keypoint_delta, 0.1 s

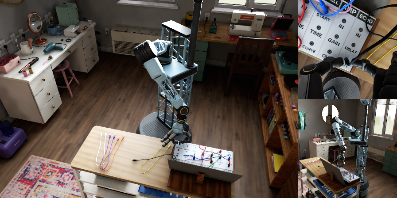R 221 1341 1127, 0 96 -28, -99 -4 -14, 20, tips 0 -23 158, 30 125 157, 0 21 160, -30 123 158. Base. Camera 1410, 0 63 77, 100 0 0

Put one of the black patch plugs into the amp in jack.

R503496485497508529488506527t500500500i500500500m500499500r500502499 B500500500
